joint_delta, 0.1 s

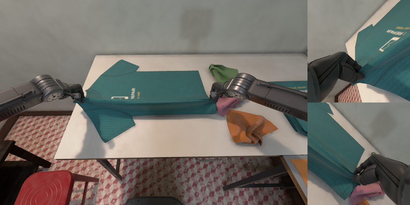R joints 71 62 -89 104 45 -53 57, 555 -277 903, 0 -1 -100, 100 1 0, 0, tips 14 31 105, 19 44 106, 2 41 106, -11 38 102, -23 40 92. L joints 65 69 -82 103 49 -49 49, 545 335 904, 0 0 -100, -100 -1 0, 0, tips 14 -30 105, 19 -43 106, 5 -42 106, -11 -40 102, -23 -40 92. Torso joints 748. Base. Head 0 52. Camera 129 0 1411, 62 0 -79, 0 -100 0

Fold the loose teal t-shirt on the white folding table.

R528507514512525478483500t504534482i496480490m503491495r500500500l500500500 L525507517511522476485499t503465481i497520490m499510495r500501500l500500500 B500500500 E500500
